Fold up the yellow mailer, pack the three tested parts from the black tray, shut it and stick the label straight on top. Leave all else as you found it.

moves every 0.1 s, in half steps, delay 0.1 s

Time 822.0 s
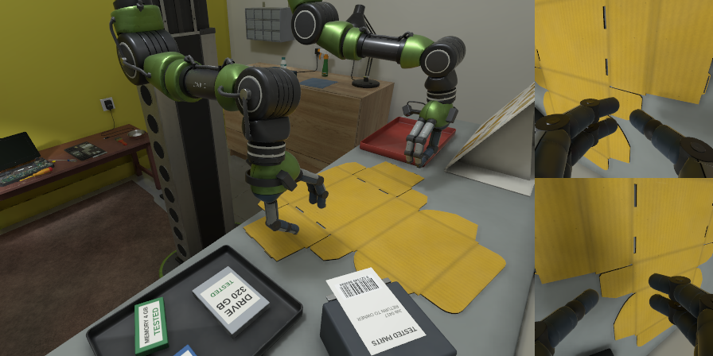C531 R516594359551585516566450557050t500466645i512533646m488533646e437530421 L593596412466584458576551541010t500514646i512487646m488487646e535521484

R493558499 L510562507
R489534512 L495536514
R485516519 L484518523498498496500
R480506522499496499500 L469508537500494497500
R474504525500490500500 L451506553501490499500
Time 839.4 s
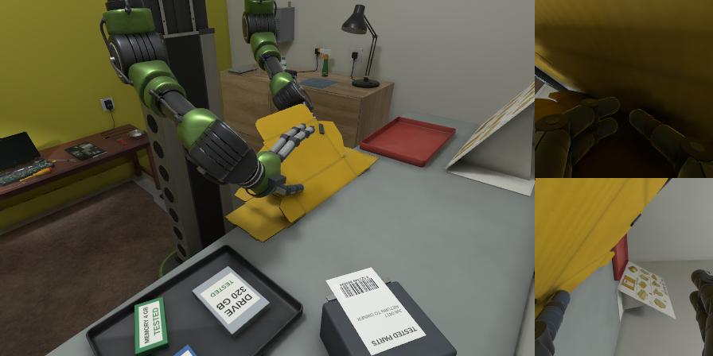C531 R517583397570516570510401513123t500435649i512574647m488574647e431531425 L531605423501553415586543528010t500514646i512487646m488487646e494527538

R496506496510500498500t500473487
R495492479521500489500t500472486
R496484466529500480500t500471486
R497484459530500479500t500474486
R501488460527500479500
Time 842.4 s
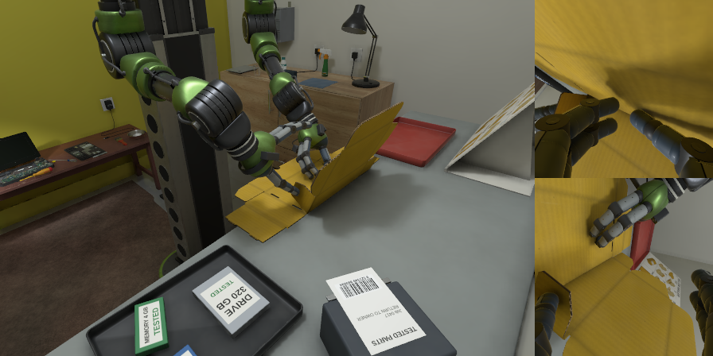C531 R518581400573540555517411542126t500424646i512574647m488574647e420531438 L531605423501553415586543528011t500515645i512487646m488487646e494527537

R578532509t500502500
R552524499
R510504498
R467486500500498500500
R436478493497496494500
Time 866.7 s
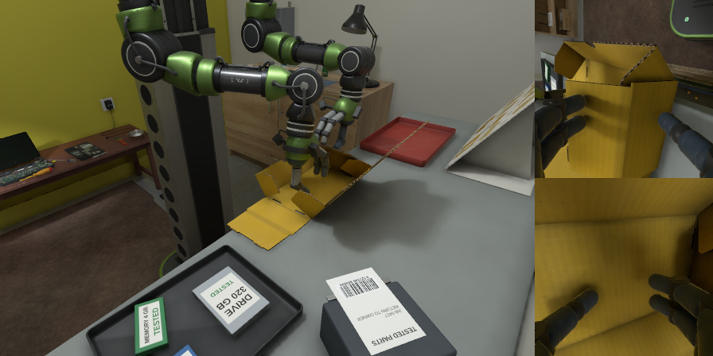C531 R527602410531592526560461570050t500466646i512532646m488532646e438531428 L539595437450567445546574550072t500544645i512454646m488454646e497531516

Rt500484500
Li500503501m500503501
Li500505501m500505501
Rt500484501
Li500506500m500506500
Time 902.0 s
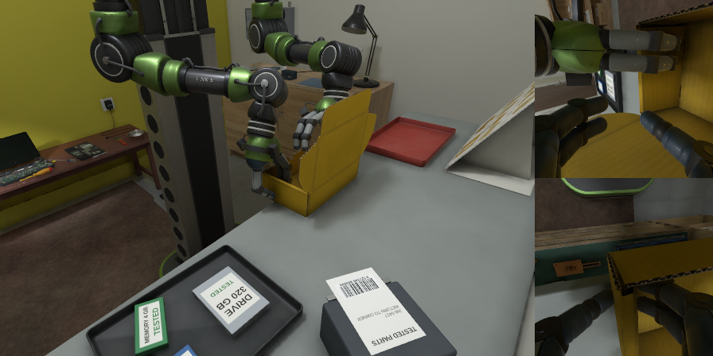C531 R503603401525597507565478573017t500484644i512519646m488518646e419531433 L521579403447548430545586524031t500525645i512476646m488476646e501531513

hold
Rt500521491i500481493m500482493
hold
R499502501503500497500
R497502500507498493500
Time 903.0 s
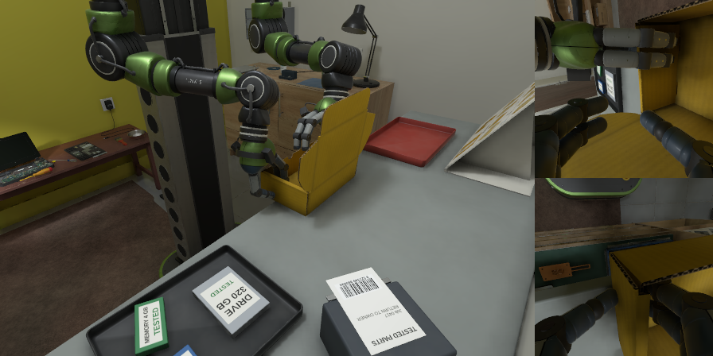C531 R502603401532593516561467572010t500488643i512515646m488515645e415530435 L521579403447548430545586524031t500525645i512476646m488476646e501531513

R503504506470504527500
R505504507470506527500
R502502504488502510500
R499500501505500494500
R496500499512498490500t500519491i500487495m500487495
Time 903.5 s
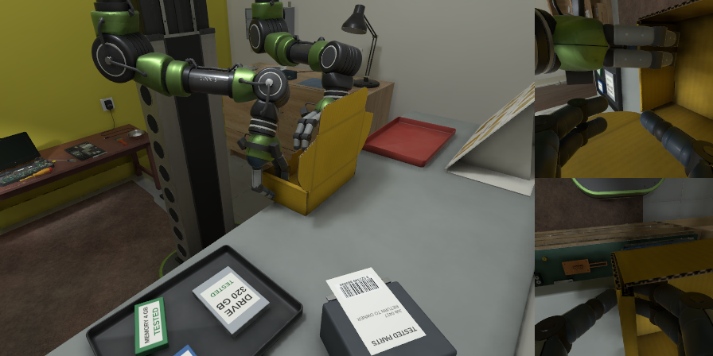C531 R503604402522598503565483574005t500488643i512510643m488510644e419531433 L522579403446548430545586524031t500525645i512476646m488476646e501531513

R496500499508498491500
Rt500517492m500487495
hold
Ri500487495m500486494
hold
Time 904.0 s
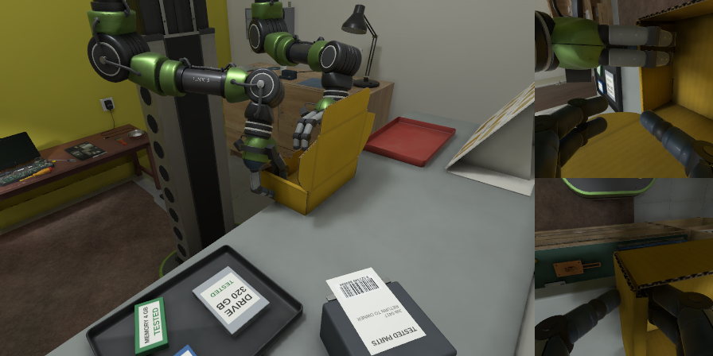C531 R502603401525596507564478574004t500490642i512511644m488511645e418531433 L521579403447548430545586524031t500525645i512476646m488476646e501531513

Rt500514494i500488495m500487494 L485502489
Rt500512495i500490496m500489495 L465504468499498499500
Rt500510496i500491497m500490496 L447508446499496499500
Rt500510496i500492497m500491496 L441512435
L451512444
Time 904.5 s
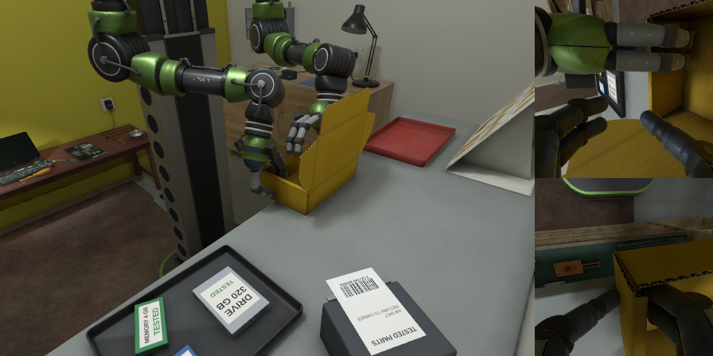C531 R502603401525596507564478574005t500489643i512511645m488511645e418531433 L516579397448548429545586524031t500525645i512476646m488476646e502531512

Rt500509497m500492497 L470510467
Ri500493497
Rm500491497
Ri500492497
hold
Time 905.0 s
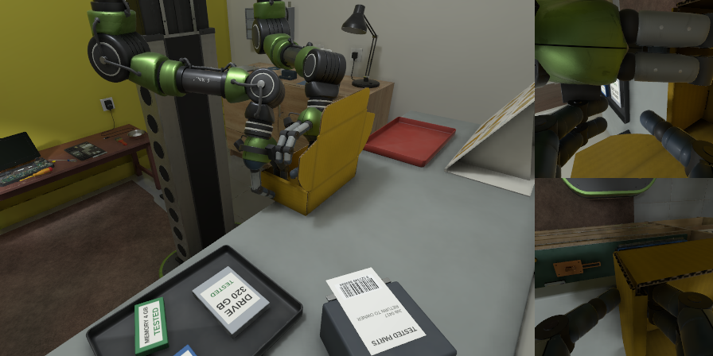C531 R502603401525596507564478574005t500489643i512511645m488511645e418531433 L511581391448548429545586524031t500525645i512476646m488476646e503531508

hold
L499504499
L497512497
L494520495
L494530497
L497536500
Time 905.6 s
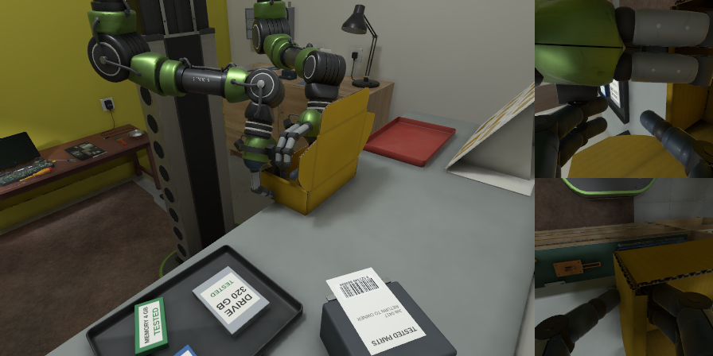C531 R502603401525596507564478574005t500489643i512511645m488511645e418531433 L511583391448548429545586524031t500525645i512476646m488476646e504531507

L500542503
L503546506
L503552508t500503501
L505554510t500509502
L503546508501500501500t500517505
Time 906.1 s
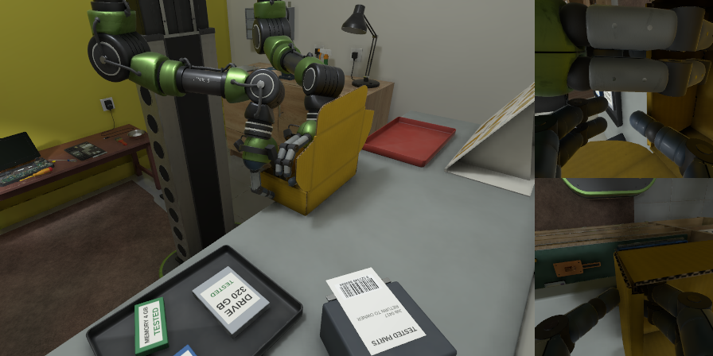C531 R502604401525596507564478574005t500489644i512511645m488511645e418531433 L511589391448547429545586524016t500509640i512476646m488476646e504531506

L499536507t500525507
Lt500532509
Lt500537510
Lt500542510
Lt500547510
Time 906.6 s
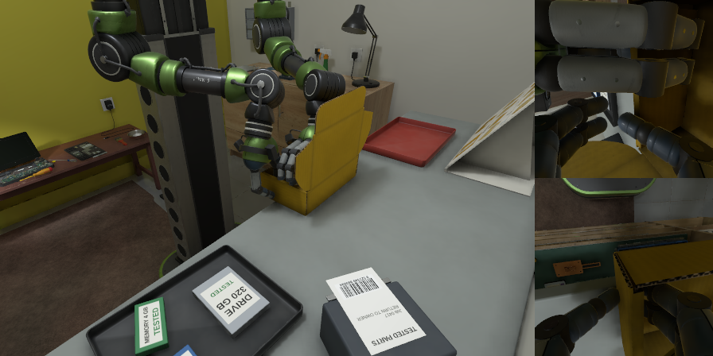C531 R502604402525596507564478574005t500489644i512511645m488511645e418531433 L512591391448547428545586523010t500504637i512476646m488476646e504531506

Lt500551509
Lt500553508
Rt500517493i500487495m500485493 L496516504t500552508
Rt500519490i500485493m500483491 L496492504
Rt500520490i500484493 L496468504
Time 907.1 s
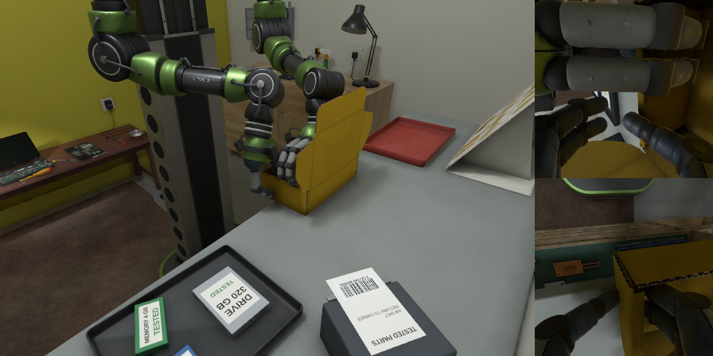C531 R502604402526596507564478574004t500489644i512511645m488511645e418531433 L512589392448547428546586524017t500510641i512476646m488476646e504531506

Rm500482491 L496452502
L512450522t500536502i500501500m500501500
Rt500518491 L535456559t500526500
R500500492m500478489 L558464594t500514499
R509502476i500487494m500474488 L570470613504500498500t500503499
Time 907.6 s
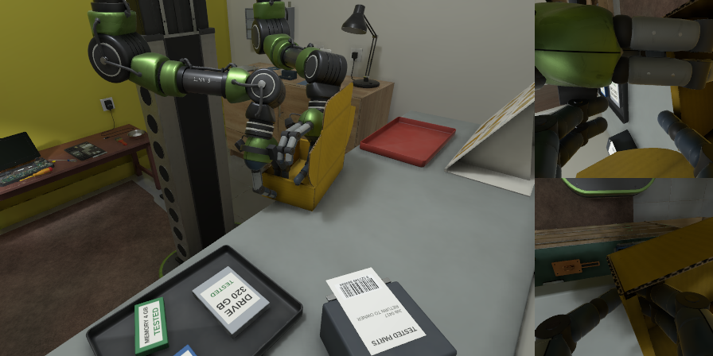C531 R503604401525596507563478574004t500491643i512510645m488514646e418531433 L514580396448547429545586525056t500550648i512477646m488477646e502531512

R525500458500502500500i500484493m500479490 L581478607511498494500t500481499
R536502440 L595488592525498490500t500474499
R542502427 L607496576535498486500t500477498
R546502423500502500500 L616500566543498483500
R545502424 L619502566546496482500t500494499
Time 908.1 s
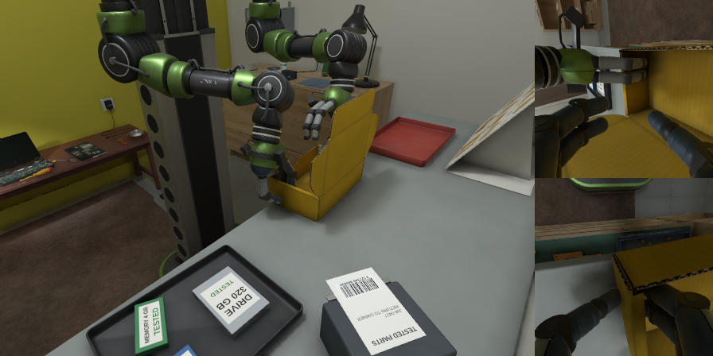C531 R508603391525596507564478574003t500491643i512511645m488512646e428531430 L533577415451559435549579536033t500528646i512477646m488477646e501531513

R538502435 L620502564547496481500
R528500452t500509496i500492496m500489495 L619502566547496481500
R514500472t500499500i500499500m500499500 L619502566546496480500
R507478490t500499500i500501500m500502500 L599500555539496484500
R500440497t500498500i500503500m500503500 L561500537526498489500
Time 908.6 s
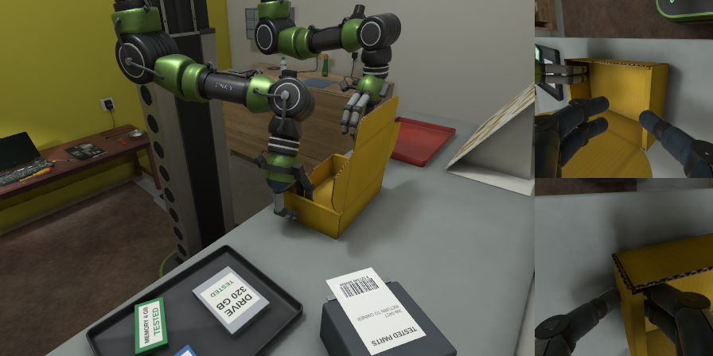C531 R515603380525596507564478573006t500489644i512511646m488513646e436531426 L558578427462582456557557558030t500524645i512477646m488477646e510531503

R500402500t500497500i500504500m500503500 L528500517
R499382501t500491500i500508500m500508500
R482392484506500500500t500490501i500508500
R460420449514500502500t500484501i500515500m500515500
R437448415524498503500t500479501i500521500m500520500
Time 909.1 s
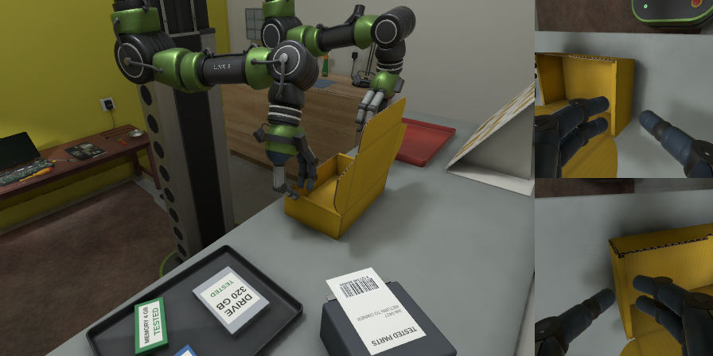C531 R514584379526596508564477573024t500480644i512520646m488521646e434531427 L563578431466586463559550563029t500524645i512477646m488477646e512530501

R423464394531498504500t500474501i500526501m500525500
R423478397528512499500t500472500i500528500m500528500
R435496411519542491500t500474500i500528500m500528500
R447514427509570487500t500477500i500522500m500522500
R456522438504588484500i500514500m500514500
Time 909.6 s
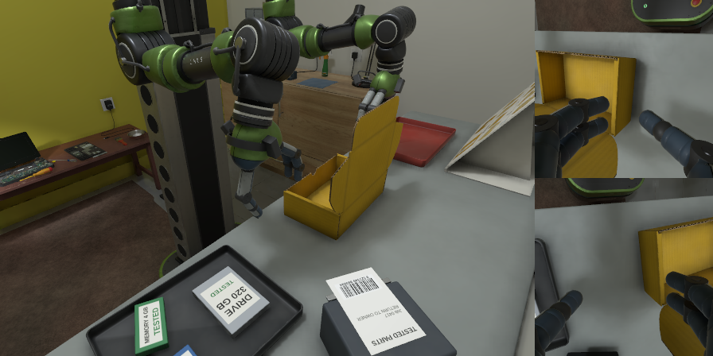C531 R500578360530593522571463560100t500442646i512558647m488559647e436530420 L563578430466587464559550563029t500524645i512477646m488477646e512530501

R459524441502594486500t500490499i500509499m500509499
R462524441501596487500
R463526439501596490500t500497500i500503500
R463528439502596491500
R463526439503596494500
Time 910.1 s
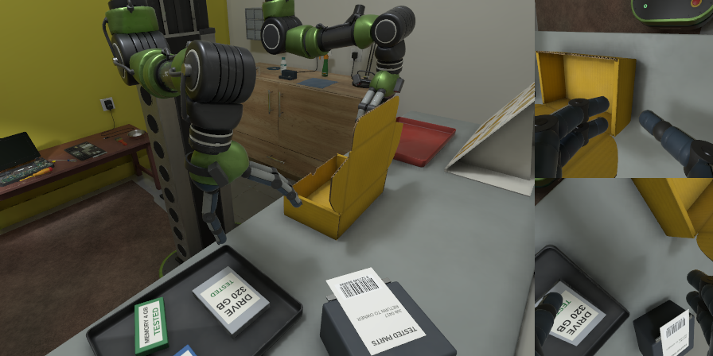C531 R493582348545589501589455510125t500428645i512571646m488571646e434530420 L563578431466587464559550563029t500524645i512477646m488477646e512530501

R463524439504596496500
R465524441504596498500
R466524439506596500500
R472520450506580503500
R480514468503552503500
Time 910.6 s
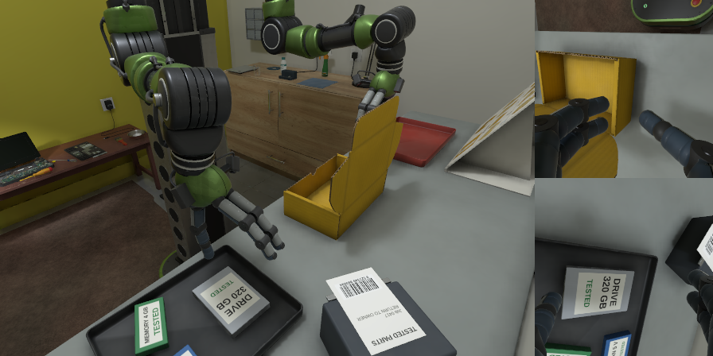C531 R485588334537589472571453447126t500428646i512571647m488571646e435530415 L563578431466587464559550563029t500524645i512477646m488477646e512530501

hold
hold
R499500501
hold
hold
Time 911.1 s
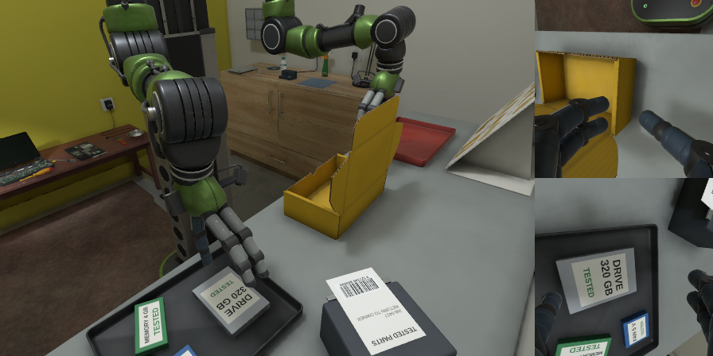C531 R483589331531589467561455435126t500428646i512571647m488571646e436529414 L563578431466587464559550563029t500524645i512477646m488477646e512530501

hold
R503532497519500518500
R504562493537500534500
R505578491547502546500
R504574493547500546500
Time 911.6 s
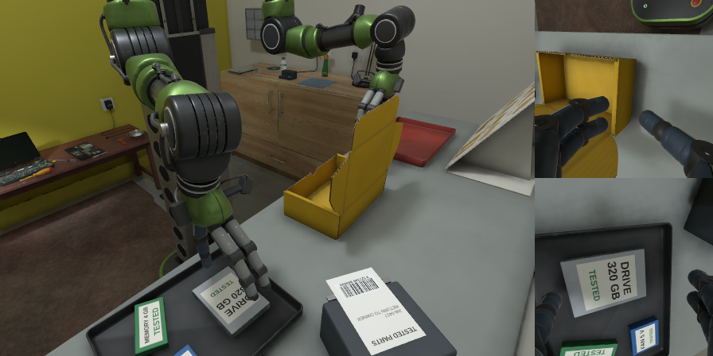C531 R483595330522595478565469431126t500428646i512571647m488571646e439528408 L563577431466587463559550563029t500524645i512477646m488477646e512530501

R503556497537500537500
R500540500528500526500t500503500i500497500m500496500
R497522506516500515500t500511500i500489500m500487500
Rt500511500i500489500
Rt500507500i500497500m500499500
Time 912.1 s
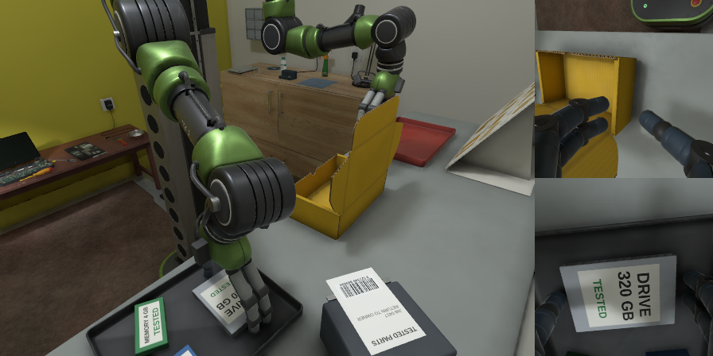C531 R484605330500600500569500427108t500436646i512562647m488561647e454514385 L563578430466587464559550563029t500524645i512477646m488477646e512530502

Rt500506501i500497501m500496501
Rt500515502i500489502m500487502
R500502500t500526502i500479502m500477502
Rt500527501i500479502m500478502
Rt500529500i500479501m500477501
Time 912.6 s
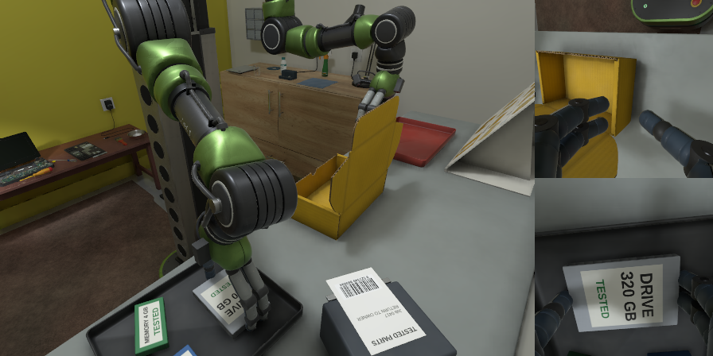C531 R483605330500600500569500427102t500441646i512560648m488560647e455514384 L563578431466587464559550563029t500524645i512477646m488477646e512530501

hold
Rt500528500
Rt500527500
hold
Rt500525501m500478501
Ri500480501
R499494501496500496500t500524501i500481501m500479501 L496502504500498500500
R497478503485500486500t500523501m500480501 L492500512499496499500
R496462504475500477500i500482501 L487500518499494499500
R495446506466500469500t500522501 L487500518
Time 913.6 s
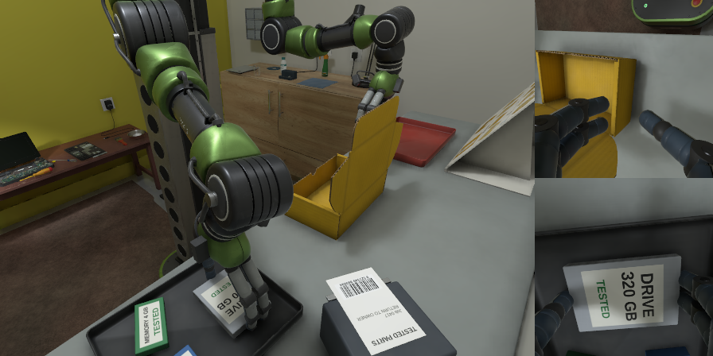C531 R484603329506600494568492428102t500441646i512560647m488560647e450519391 L563578431467587463558550564029t500524645i512477646m488477646e511531503

R495434509465500465500 L491500513500496500500
R495428509462500462500
R498430509463498463500t500521501i500483501m500481501
R507444522470472470500m500482501
R517458540482442481500t500520501i500484501
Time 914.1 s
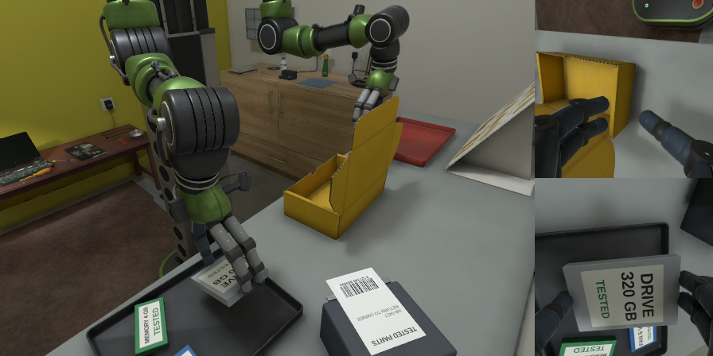C531 R484589331530591470564458436102t500441646i512560647m488560647e437529412 L562577433467587462557550565029t500524645i512477646m488477646e510531504

R525472556490416491500m500483501 L499502501
R532476562493406496500
R533480565494402500500t500519501i500486501m500484501
R535480565496402504500
R535480565496400507500t500518502
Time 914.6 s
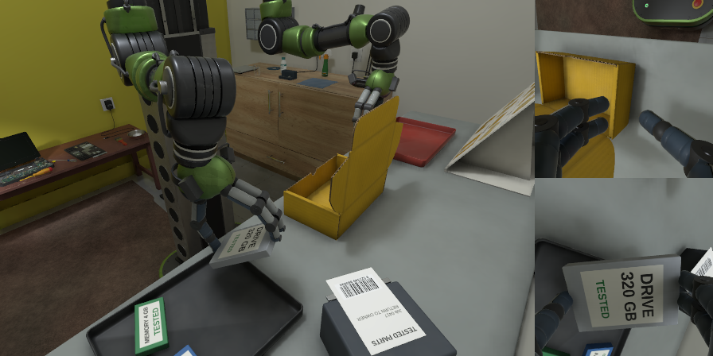C531 R490584341546588487586453482102t500440646i512560647m488560647e434530418 L562578433467587462557550565029t500524645i512477646m488477646e510531504

R535478565496402510500t500517502i500487502m500485502
R535478565496402510500
R537478566496402513500t500517502
R538478565496402516500t500518501
R541480568497406519500t500519501i500485501m500484501
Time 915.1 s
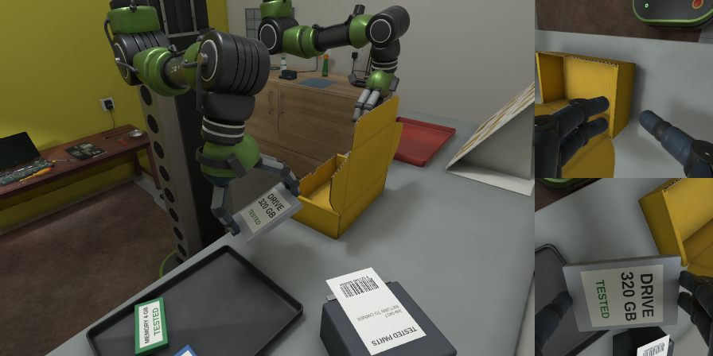C531 R497580355537591516581460543103t500440646i512560647m488560647e435530420 L562578433467587462557550565029t500524645i512477646m488477646e510531504

R553484573498432514500t500520501m500483501
R567492581
R579496586500486503500t500519502
R585498588t500518502i500486502m500484502
R586498590
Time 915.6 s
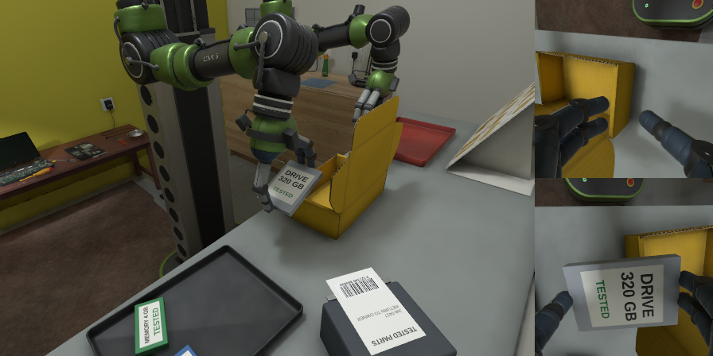C531 R512577372522594525562466571102t500440646i512560647m488560647e441530421 L562578433467587462557550565029t500524645i512477646m488477646e510531504

R586500590t500517502i500487502m500485502
R586508587500500500500
R589516584497500503500t500520501i500485501m500483501
R590524582496500504500
R587526580494500503500t500521501i500484501m500482501
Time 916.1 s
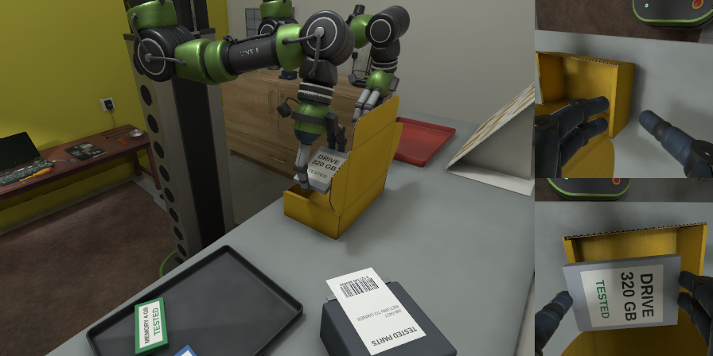C531 R528579387521595524562468571102t500440646i512560647m488560647e448528421 L562578433467587462557550565029t500524645i512477646m488477646e510531504

R562520560496500502500
R534510534t500519501m500483501
Ri500485502m500484502
hold
R497500500t500518502i500486502m500485502
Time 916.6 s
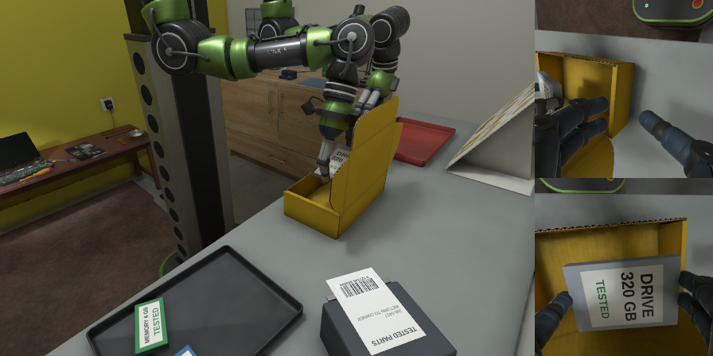C531 R539581396519596522563471572102t500441646i512560647m488560647e456526422 L562578433467587462557550565029t500524645i512477646m488477646e510531504

hold
hold
R499532501490500507500
R500564503482500516500t500520501i500484501m500483501
R502590504474500522500
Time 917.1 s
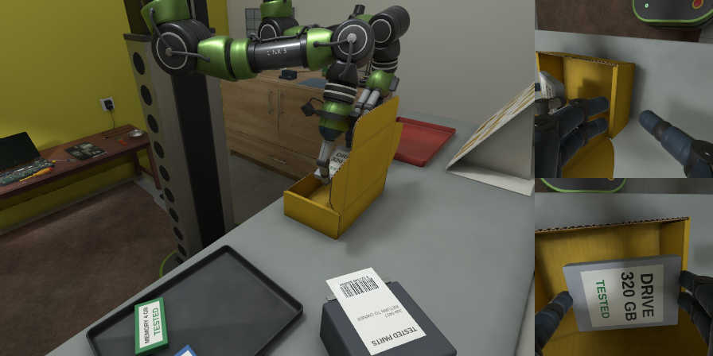C531 R539585396516597519564475573102t500440646i512560647m488560647e458526422 L562578433467587462557550565029t500524645i512477646m488477646e510531504

R502596504473500524500
R502588504473500521500
R500576503474500520500
R499556504482500514500t500518502i500485502m500484502
R497540503t500513501i500489501m500488501
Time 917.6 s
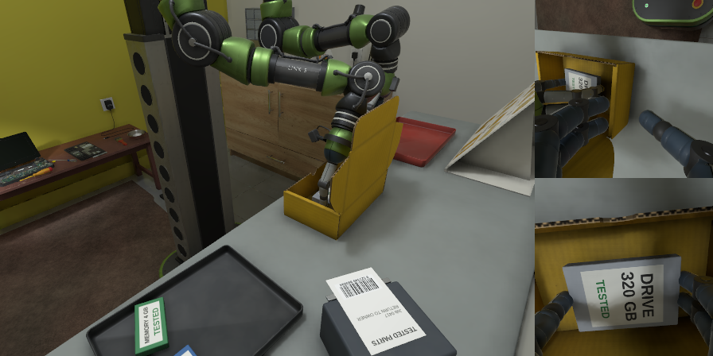C531 R539603396501600501566498575102t500441646i512560647m488560647e469521423 L562578433467587462557550565029t500524645i512477646m488477646e510531504

Rt500504501i500496501m500496501
R497512500t500499500i500501500m500501500
Rt500498500i500502500m500502500
Rt500497500i500503500m500503500
Rt500496500i500504500m500504500
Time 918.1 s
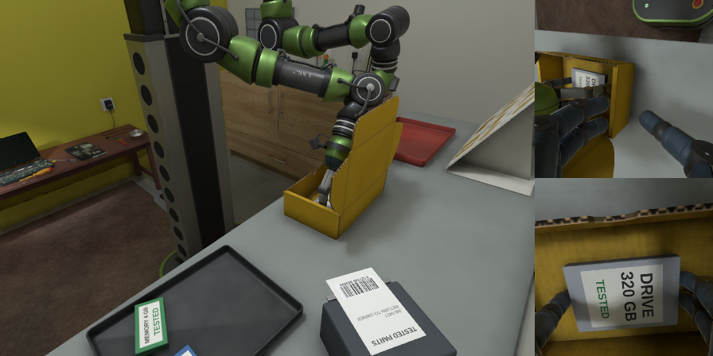C531 R539605397500600500566500575109t500437646i512563647m488563647e471520423 L562578433467587462557550565029t500524645i512477646m488477646e510531504

Rt500493500i500506500m500506500
hold
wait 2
R497494500501500499500
R499468499507500493500
R497434497514500488500
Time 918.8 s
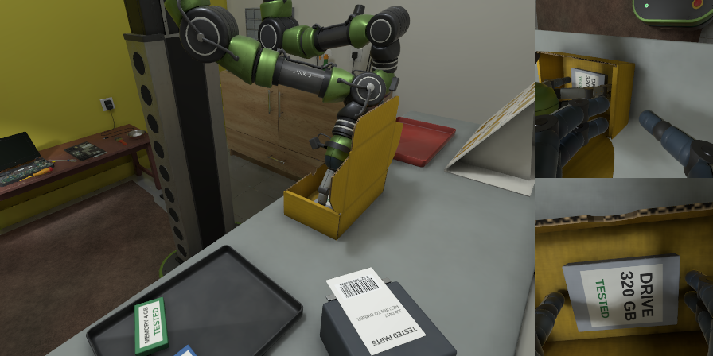C531 R539605397500600500566500575121t500430646i512568647m488568647e471520423 L562578433467587462557550565029t500524645i512477646m488477646e510531504

R494410497522500482500
R493398496526500478500
R493396496527500476500
R488402492527500476500t500504500i500497500m500496500
R466428472521498484500t500512500i500489500m500488500
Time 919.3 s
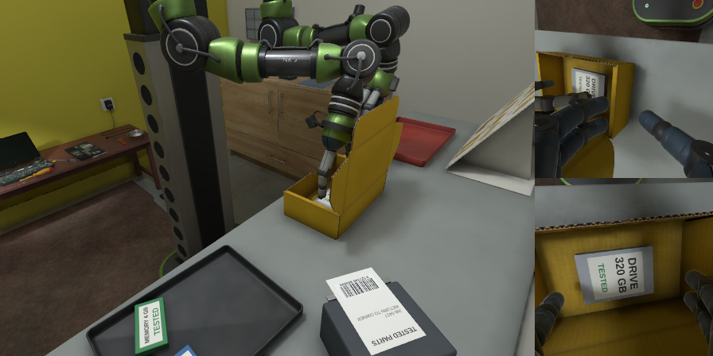C531 R539586396514598515565479573121t500430646i512568647m488568647e458526422 L562578433467587462557550565029t500524645i512477646m488477646e510531504

R443460447514498491500t500512500i500489500m500488500
R420484427507500495500t500511500i500489500m500489500
R412494419506500497500t500511500i500489500m500488500
R409496416t500511500i500489500m500488500
R409496416503500497500t500511500i500489500m500488500
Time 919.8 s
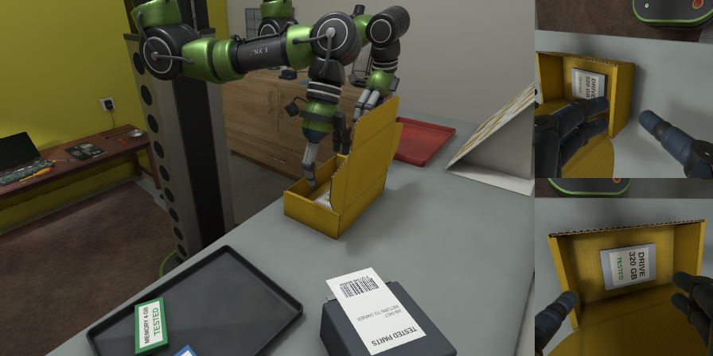C531 R526579385521595524563469571086t500448646i512552647m488551647e447529421 L562578433467587462557550565029t500524645i512477646m488477646e510531504

R409496416t500510500i500489500m500495500
R407498418501500499500t500504500i500496500m500495500
R409496416501500499500t500504500i500496500m500496500
R409498416501502499500t500503500
R407504415496510504500t500510498i500493499m500493499
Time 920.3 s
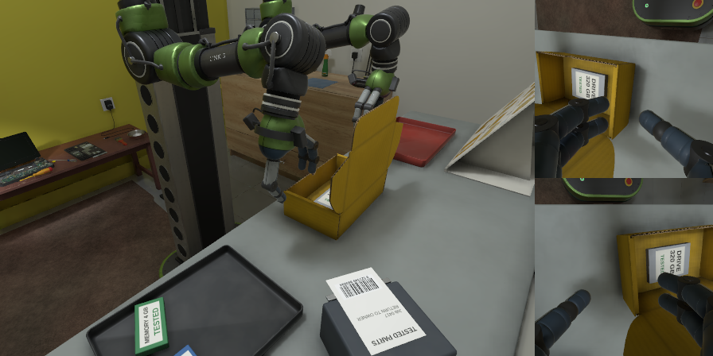C531 R510578370522594526562466571067t500458646i512542647m488541647e440530420 L562578433467587462557550565029t500524645i512477646m488477646e510531504

R407510415492520509500t500502500i500498500m500498500
R406516413486526515500t500499500
R406518413485530516500m500502500
R406520413485530516500i500501500
R406520413485530516500t500499500m500501500
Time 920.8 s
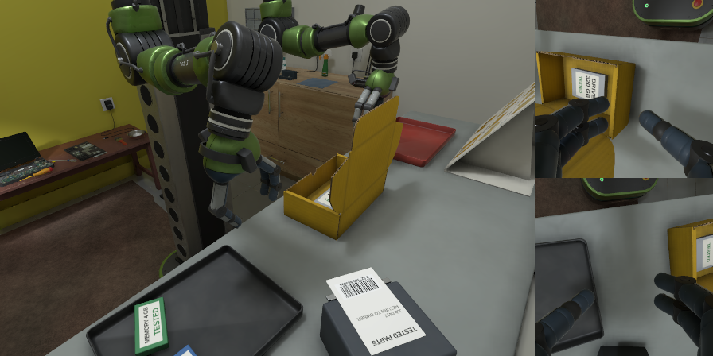C531 R488580350519597517574474563060t500461645i512539647m488538647e437530418 L562578433467587462557550565029t500524645i512477646m488477646e510531504

R406520413487528518500
R407520412487528518500
R407518412488528519500
R407520412488526519500
R407518412488526519500
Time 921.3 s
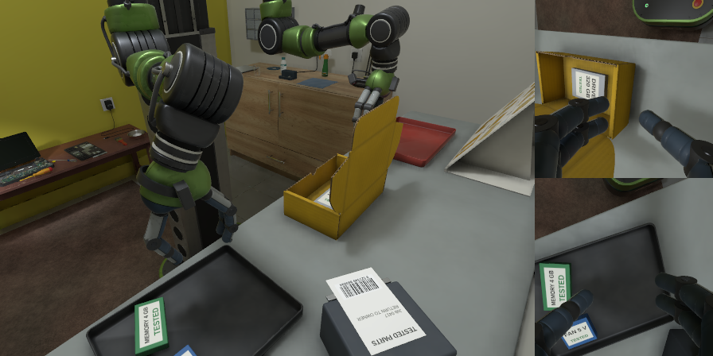C531 R471583334511599507586487549062t500460645i512539647m488539647e437529413 L562578433467587462557550565029t500524645i512477646m488477646e510531504

R411518416488524519500
R435512441492518514500
R465508468
hold
hold
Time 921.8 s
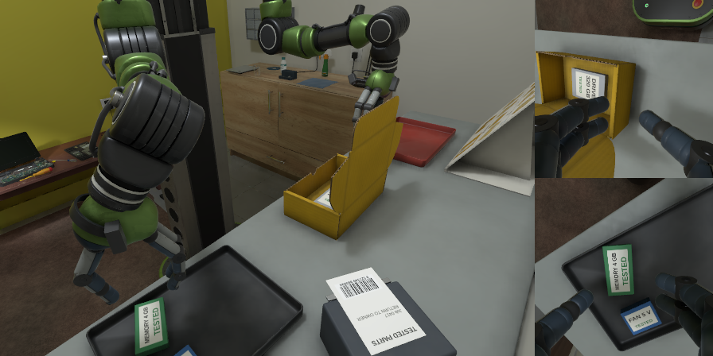C531 R455587319500600501593499536062t500460645i512539647m488539647e438527404 L561578433467587462557550565029t500524645i512477646m488477646e510531504

hold
R500500503
hold
R497524503
R496566504497500500500
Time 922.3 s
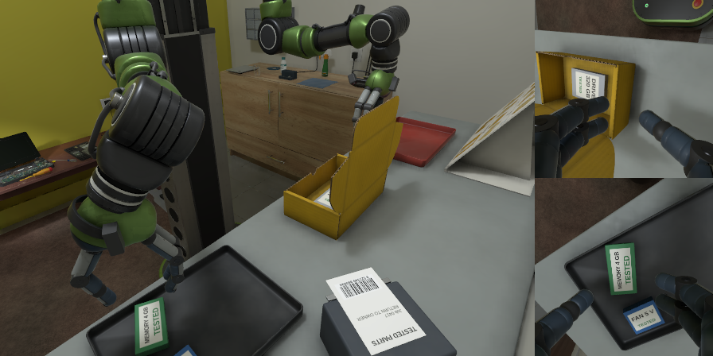C531 R455587319500600501593500536062t500460645i512539647m488539647e438527404 L561578433467587462557550565029t500524645i512477646m488477646e510531504

R495594506
R495594506
R497574503
R497552503
R500532503t500508500i500492500m500492500
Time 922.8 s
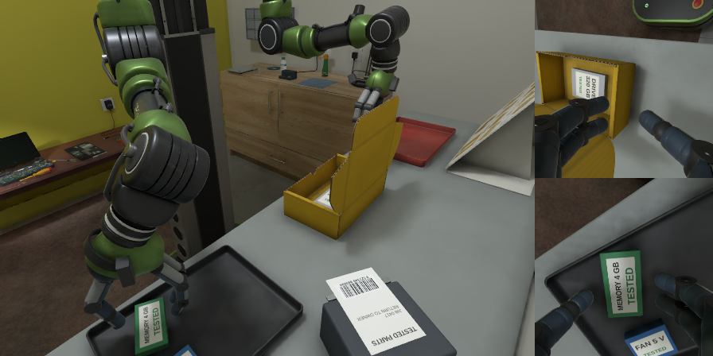C531 R454602319500600500593500536062t500460645i512539647m488539647e438526403 L561578433467587462557550565029t500524645i512477646m488477646e510531504

R500516503t500512500i500488500m500488500
R500506503t500512500i500488500m500488500
Rt500504499i500497499m500497499
Rt500512497i500491498m500491498
Rt500520493i500484496m500485496
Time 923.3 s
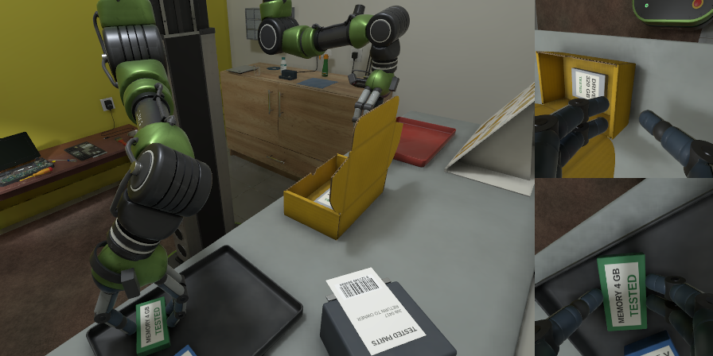C531 R454605319500600500593500536042t500470645i512530647m488529646e438526403 L561577433467587462557550565029t500524645i512477646m488477646e510531504

Rt500523492i500481495m500482495
Ri500481495m500481495
Rt500520493i500482495m500482495
Rt500519494m500483496
Rt500518495i500483496m500484496
Ri500484496
R499498501t500517495
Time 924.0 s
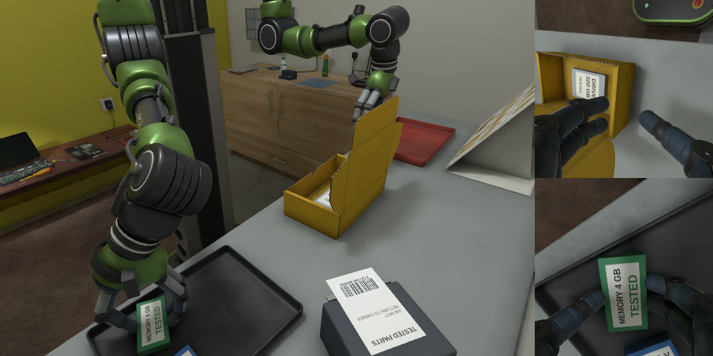C531 R454605319500600500593500536038t500473644i512528646m488528646e438526403 L561578433467587462557550565029t500524645i512477646m488477646e510531504

R499480501i500485496m500485496
R499454501t500517495
R499416501t500516495
R505392507501498499500m500486496
R530404530503492494500i500486496
